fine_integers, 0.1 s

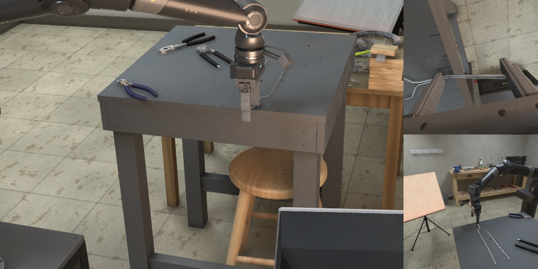R 225 -754 16, -4 -1 -100, -100 -4 4, 89. Camera -1172 -1134 685, 84 30 -45, 32 -95 -5
22458,-75384,1640,22456,-21524,-322,8868

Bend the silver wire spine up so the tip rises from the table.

22708,-75156,381,21454,-20535,-2230,6401
